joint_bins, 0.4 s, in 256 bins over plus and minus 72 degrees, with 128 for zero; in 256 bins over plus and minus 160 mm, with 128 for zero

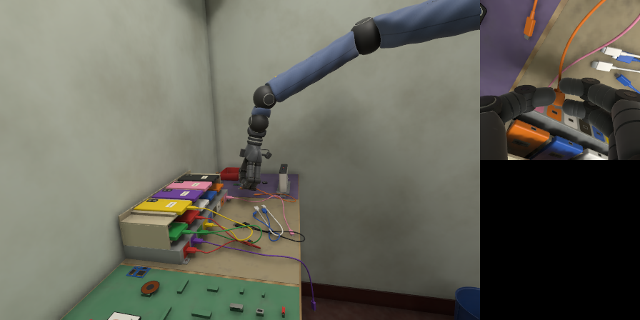R joints 96 37 -123 80 -47 9 -2, 935 -289 870, 18 17 -97, -74 67 -2, 6, tips 0 -17 159, 15 8 161, -15 14 160. Torso joints 786. Base. Camera 495 499 1200, 49 -84 -23, -87 -49 -5

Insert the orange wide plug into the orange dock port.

120 118 134 129 118 100 182 0 128 128 128 128 128 128 128 128 128 127 128 128 128
